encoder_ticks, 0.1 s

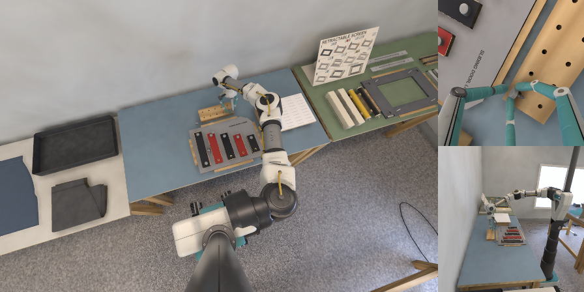R joints 82 26 -110 52 105 -79 26, 648 -295 40, -23 1 -97, 97 -4 -23, 16, tips 0 -12 199, 15 7 199, -14 6 199. Torso joints 501. Base. Camera 32 -25 1139, 34 -11 -93, -30 -95 0
2978,2346,800,2637,3242,1150,2341,16,0,-12,199,15,7,199,-14,6,199,501,0,0,2048

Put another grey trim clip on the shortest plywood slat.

2978,2346,800,2636,3242,1150,2340,0,0,0,194,-5,-2,191,4,-3,191,500,0,0,2048
